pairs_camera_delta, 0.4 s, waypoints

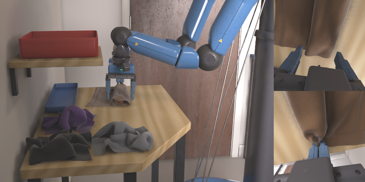R -76 -27 1555, 0 96 26, -100 2 -5, 6. L -63 18 1306, -4 96 28, 100 3 6, 81. Base. Camera 402, 0 -96 -27

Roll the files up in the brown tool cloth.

R: position x=+0 y=+1 z=+0 rotation rx=+0.0 ry=-0.2 rz=+0.4 grip=-3 | L: position x=-1 y=+21 z=+9 rotation rx=-0.7 ry=+0.8 rz=-2.6 | base forward=-1 left=+0 turn_left=+0.0
